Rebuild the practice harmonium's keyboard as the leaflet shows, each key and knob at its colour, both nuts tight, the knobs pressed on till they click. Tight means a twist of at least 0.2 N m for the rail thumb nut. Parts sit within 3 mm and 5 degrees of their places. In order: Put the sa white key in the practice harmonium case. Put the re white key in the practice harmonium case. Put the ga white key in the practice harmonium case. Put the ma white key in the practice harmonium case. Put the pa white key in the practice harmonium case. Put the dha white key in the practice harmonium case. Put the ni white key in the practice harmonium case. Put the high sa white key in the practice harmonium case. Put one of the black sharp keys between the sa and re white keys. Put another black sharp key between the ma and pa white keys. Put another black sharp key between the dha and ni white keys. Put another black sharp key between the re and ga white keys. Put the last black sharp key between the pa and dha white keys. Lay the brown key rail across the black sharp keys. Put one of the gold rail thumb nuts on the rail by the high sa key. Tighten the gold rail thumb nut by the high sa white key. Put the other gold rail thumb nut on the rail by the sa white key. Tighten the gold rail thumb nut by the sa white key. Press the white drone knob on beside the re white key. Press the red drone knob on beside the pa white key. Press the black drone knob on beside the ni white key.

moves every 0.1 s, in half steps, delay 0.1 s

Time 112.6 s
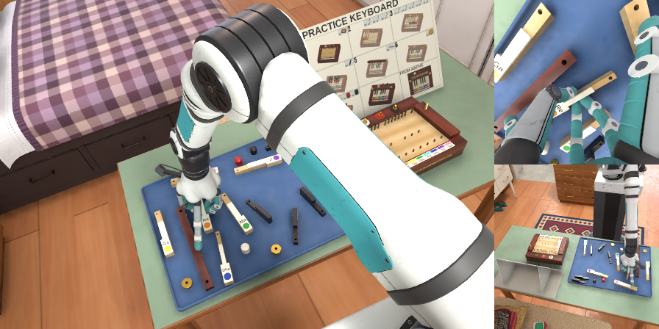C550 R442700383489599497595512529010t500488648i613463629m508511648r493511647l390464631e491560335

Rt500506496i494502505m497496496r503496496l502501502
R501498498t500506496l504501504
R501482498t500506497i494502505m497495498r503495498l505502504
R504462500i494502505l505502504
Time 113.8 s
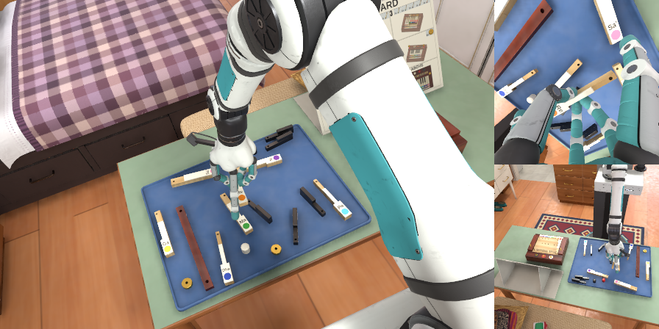C550 R473681391490599496594511532008t500488646i595469642m507510647r493510647l403468641e511542334

R611482529
R611484529501496496500
R612484527501496496500
R612488527500496496500
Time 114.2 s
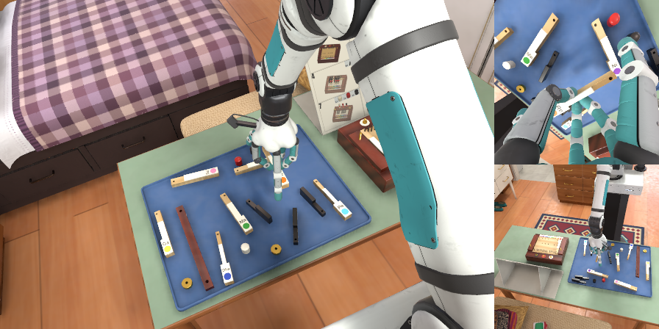C550 R497677398492600496593508535008t500488646i594470643m507510647r493510647l406469643e524538335

R613490529500496496500
R613490529
R613492529500498496500
R613496529500496496500
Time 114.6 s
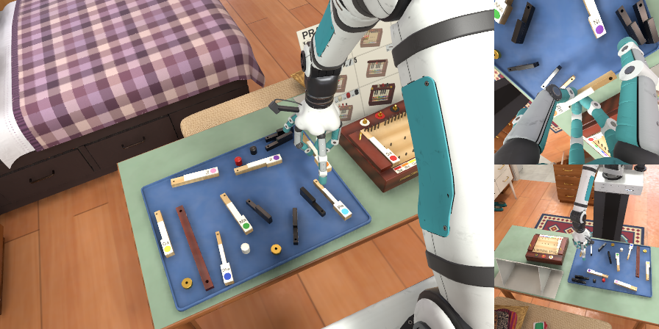C550 R522674404494600496593507537008t500488646i594470643m507510647r493510647l406469643e535539338

R613500529501496496500
R612504527501498496500
R608506525500498496500
R600506524500496496500
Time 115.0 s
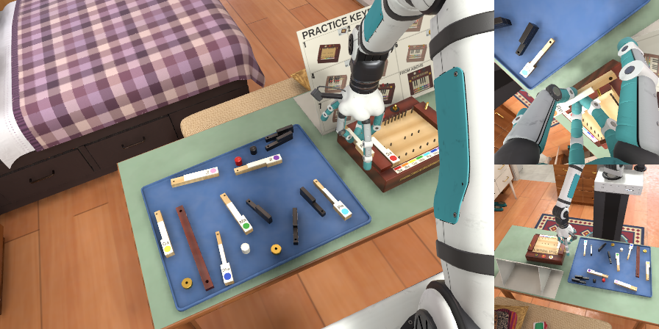C550 R547674411497600496592505539008t500488646i594470643m507510647r493510647l406469643e547542341

R580512521
R557518514501498496500
R532526506
R513530501
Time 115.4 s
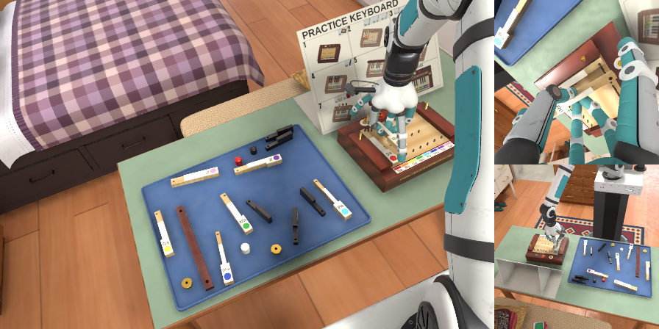C550 R563677415499600495591503541008t500488646i594470643m507510647r493510647l406469643e553547344

R503520499m498495497r502495497
hold
hold
hold
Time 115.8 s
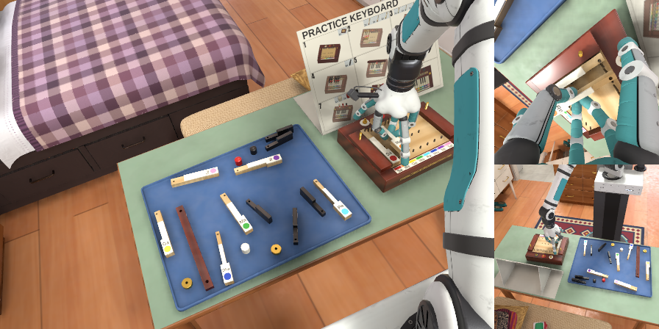C550 R564680415499600496591502541008t500488647i594470643m507510647r493510646l406469643e553549345

hold
hold
R502504501500500506500
R502508501500498511500
R503508499
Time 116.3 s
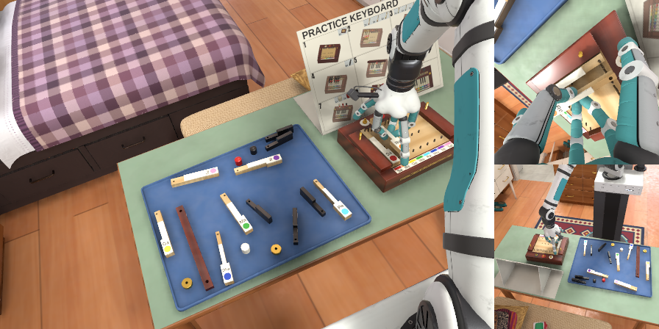C550 R564681416496600495591505541008t500488647i594470643m507510647r493510646l406469643e554550345

R501506498499500502500
R499508497
R499514497
R501516498
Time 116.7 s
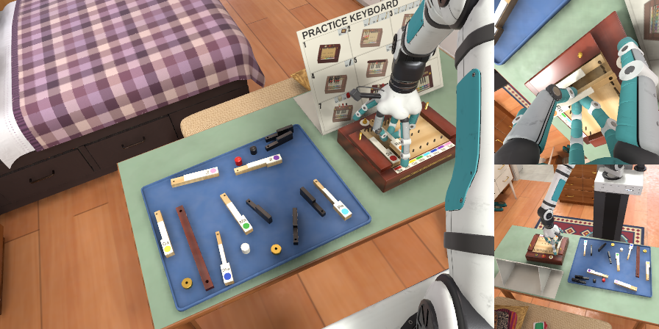C550 R564683416495600495591507541008t500488647i594470643m507510647r493510646l406469643e555551346

R501514498502500501500
R501512498
R501512498
R501508498
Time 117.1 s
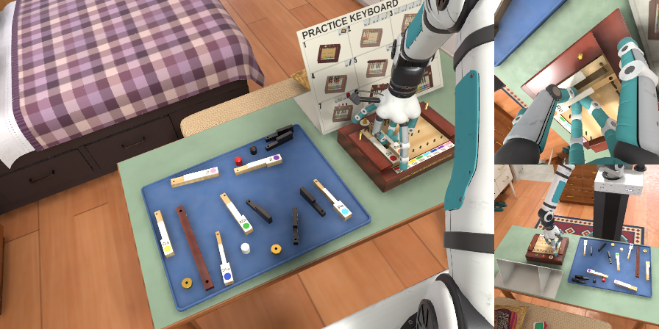C550 R564686416494600496591507541008t500488647i594470643m507510647r493510646l406469643e555552347

hold
hold
hold
Rt500504498m499496498r501496498
Rt500501499m500499499r500499499
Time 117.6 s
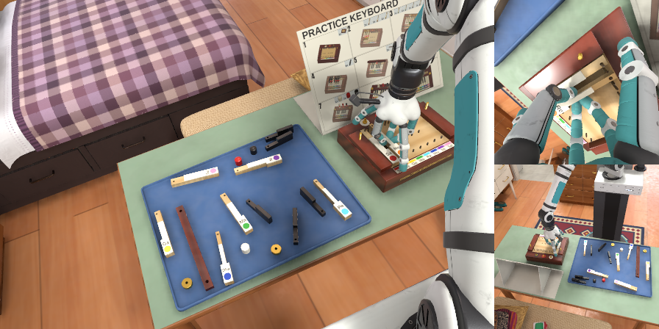C550 R564686416494600496591507541008t500488647i594470643m507510646r493510646l406469643e555553347

R501504498t500499500m500501500r500501500
Rm500501500r499501500
Rt500499500m501501500
Rt500498500m501501500r499501500
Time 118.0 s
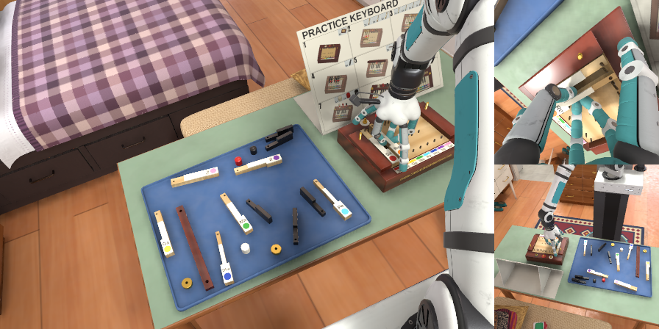C550 R564686416494600496591507541010t500487646i594470643m508511647r493510646l406469643e555553347

Rt500497500m502502500r498502500
R499502497r498503501
Rt500496501m501501500r497503501
hold
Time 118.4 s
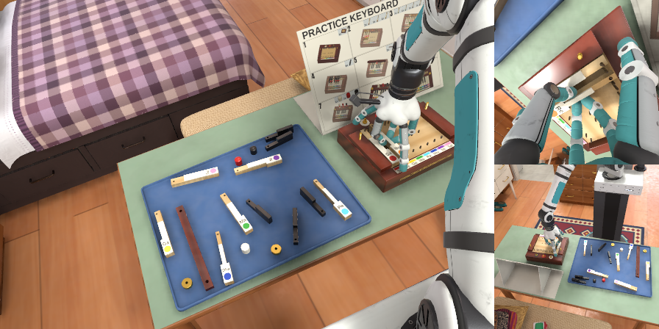C550 R564686416494600496591507541014t500487645i594470643m510513647r491513646l406469643e555553347

Rt500495502r499500500
R499498497r501499500
R499494497t500495503
R499490497t500495503
R501488498
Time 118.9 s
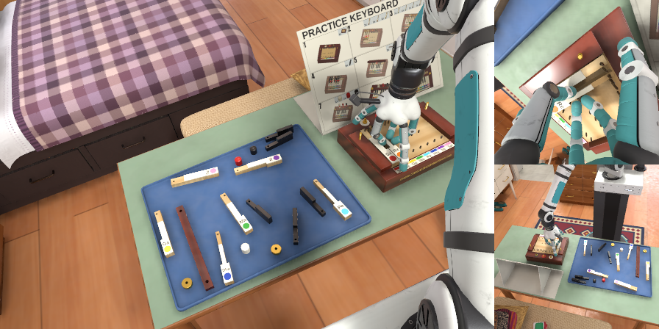C550 R564685416494600496591507541015t500485646i594470643m510513647r491512647l406469643e555552347

Rt500497501
R500498500t500500499i504499497l496499497
Rt500502499i511496493l489496493
Rt500503499i514495490l487496492
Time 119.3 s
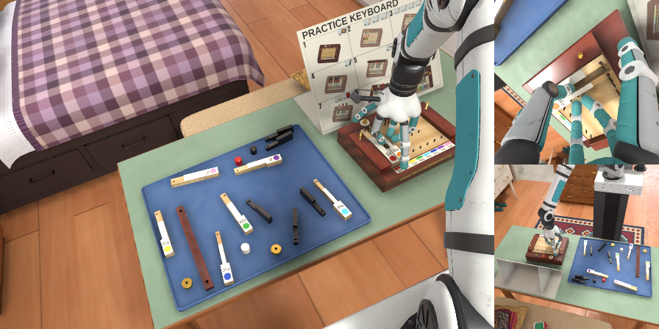C550 R564684416494600496591507541017t500482647i595469642m510513647r491512646l405469642e555551346

R501498498t500500499i514495490m501502500r498502500l489497493
R501480498t500496500i509497493m503504500r497504500l491497493
R495462496502498501500t500496500i506498495r497504500l494498494
R466460487503480499500
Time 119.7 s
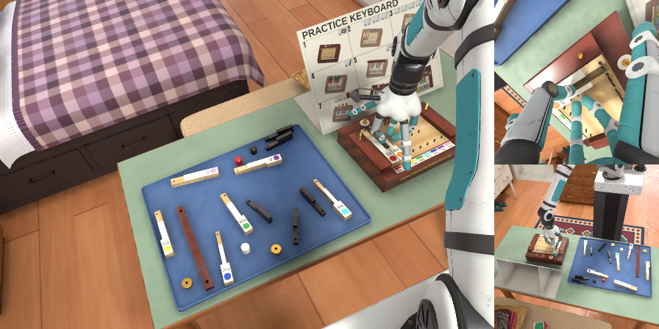C550 R564681416494600496591507542020t500481647i610464631m511515646r490514646l391465633e554548344

R434466476501460498500l498499498
R405482469500444500500i501500499l496499496
R390496463500434500500l496499496
R384502461501430498500l497499497
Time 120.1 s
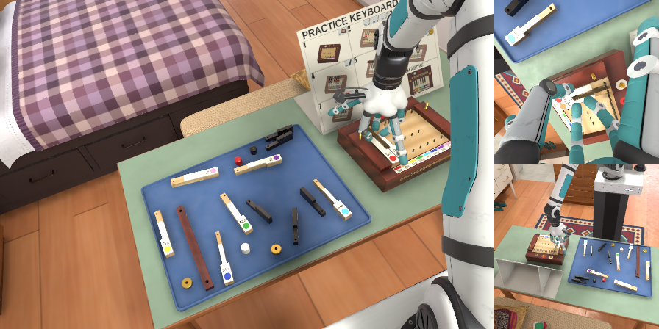C550 R548675410496600495572506570025t500480647i612463630m512517647r488516646l389464631e544541340

R384504461501428498500l497499497
R384504461502428501500
R384506461501430503500
R384506461499430502500
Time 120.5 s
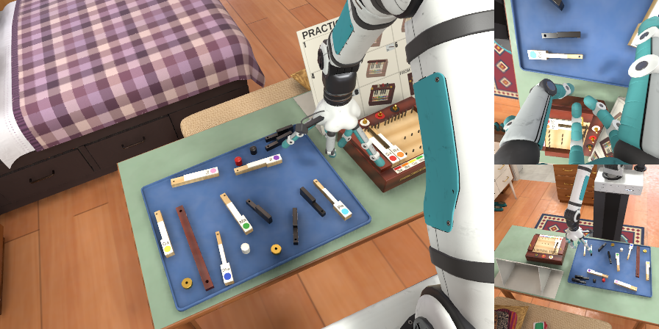C550 R522675402500600496524504597025t500480647i612464629m512517647r488516646l389464631e530538336

R386506462500430500500
R386508462502430501500
R386508462501430503500
R386508462501430503500
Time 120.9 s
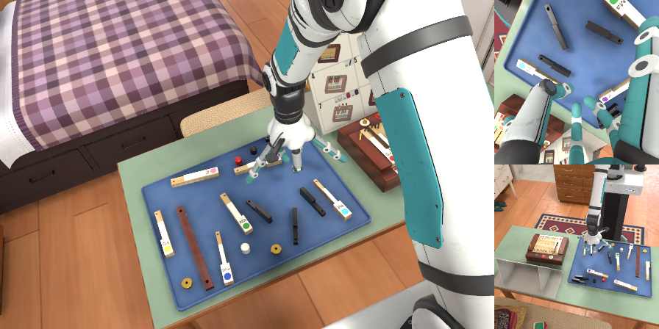C550 R496677394502600497470504595025t500480647i612464629m512517647r488516646l389464631e517538333

R386508462501430503500
R387510460501430503500
R387512460501432503500
R386512462499432502500
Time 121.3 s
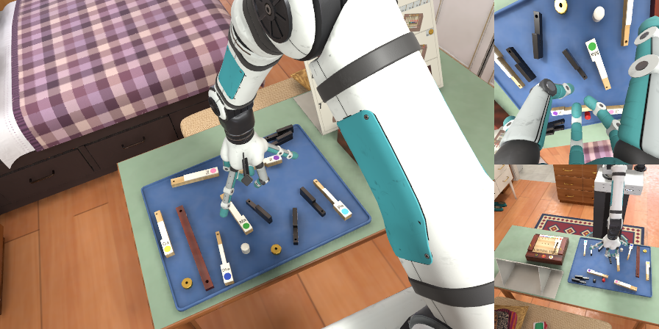C550 R473678386503600499429503571025t500480647i612464629m512517647r488516646l389464631e507540329

R386512462499430502500
R386514462499430504500
R386514462500430504500
R388514463500430504500
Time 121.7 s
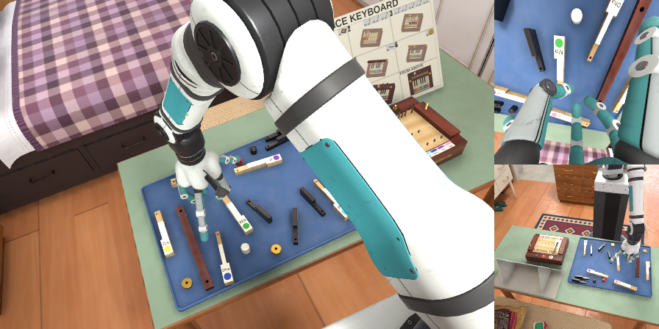C550 R444681377502600500402502518025t500480647i612464629m512517647r488516646l389464631e490548324

R392514464499432502500
R407518470499442502500
R426520475499454504500
R457526483499472502500
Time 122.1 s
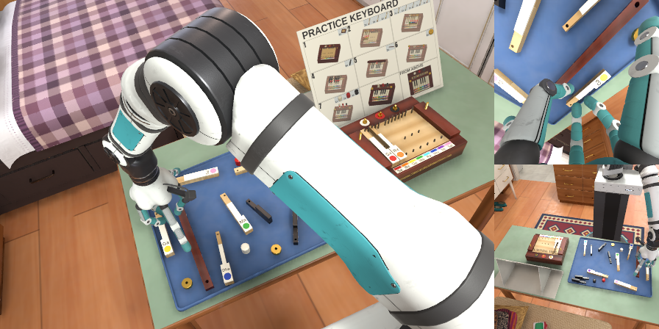C550 R421685370501600500405501470025t500480647i612464629m512517647r488516646l389464631e480557321

R483530493501488503500
R499522497
hold
hold
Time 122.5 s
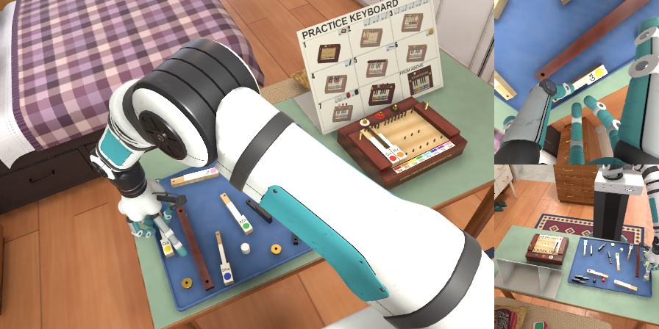C550 R417690368500600500408500461025t500480647i612464629m512517647r488516646l389464631e478560321

hold
hold
R502512501
R502526501
